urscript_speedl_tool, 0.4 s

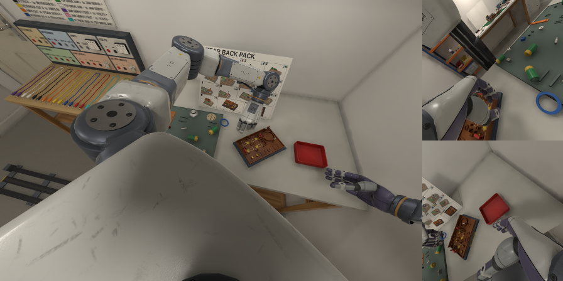R 418 487 126, -83 41 38, 56 61 57, 96, tips 15 -12 123, 21 106 124, 4 106 125, -13 107 122, -28 104 102. L 148 554 386, -4 100 -6, 49 7 87, 18, tips 15 -30 124, 24 -63 125, 6 -63 125, -10 -40 66, -22 -39 59. Base. Head 47 60. Camera 632, 0 87 49, 100 0 0

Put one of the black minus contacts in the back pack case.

speedl(in_tool([0.000, 0.000, 0.000, 0.00, 0.00, 0.00]), a=5) # right
rq_move(0) # right
set_thumb([0.000, 0.000, 0.000]) # right
set_index([0.000, 0.000, 0.000]) # right
set_middle([0.000, 0.000, 0.000]) # right
set_ring([0.000, 0.000, 0.000]) # right
set_little([0.000, 0.000, 0.000]) # right
speedl(in_tool([0.256, -0.069, 0.009, -0.03, -0.08, -1.37]), a=5) # left
rq_move(206) # left
set_thumb([0.000, 0.000, 0.000]) # left
set_index([0.000, 0.000, 0.000]) # left
set_middle([0.000, 0.000, 0.000]) # left
set_ring([0.000, 0.000, 0.000]) # left
set_little([0.000, 0.000, 0.000]) # left
set_base([0.000, 0.000, 0.000])
set_head([0.00, 0.00])
